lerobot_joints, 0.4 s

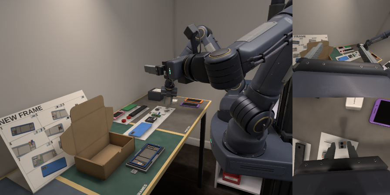R joints 11 32 -13 105 130 -31 103, 458 -415 52, 14 -28 -95, -99 -12 -11, 35. L joints 28 -15 -20 111 67 88 75, 349 314 448, 69 -72 -7, -71 -70 10, 110. Torso joints 554. Camera 243 918 549, 26 -91 -32, -97 -26 -4
{"right_j1.pos": 11.1, "right_j2.pos": 32.0, "right_j3.pos": -12.7, "right_j4.pos": 105.3, "right_j5.pos": 129.6, "right_j6.pos": -30.7, "right_j7.pos": 103.2, "right_grip.pos": 32, "left_j1.pos": 28.0, "left_j2.pos": -15.3, "left_j3.pos": -20.1, "left_j4.pos": 111.0, "left_j5.pos": 66.5, "left_j6.pos": 88.0, "left_j7.pos": 75.1, "left_grip.pos": 100, "t1.pos": 554.1}

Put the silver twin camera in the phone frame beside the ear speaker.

{"right_j1.pos": 11.3, "right_j2.pos": 32.4, "right_j3.pos": -12.9, "right_j4.pos": 105.1, "right_j5.pos": 129.5, "right_j6.pos": -30.4, "right_j7.pos": 103.2, "right_grip.pos": 32, "left_j1.pos": 28.0, "left_j2.pos": -15.3, "left_j3.pos": -20.1, "left_j4.pos": 111.0, "left_j5.pos": 66.5, "left_j6.pos": 87.9, "left_j7.pos": 75.0, "left_grip.pos": 100, "t1.pos": 554.1}
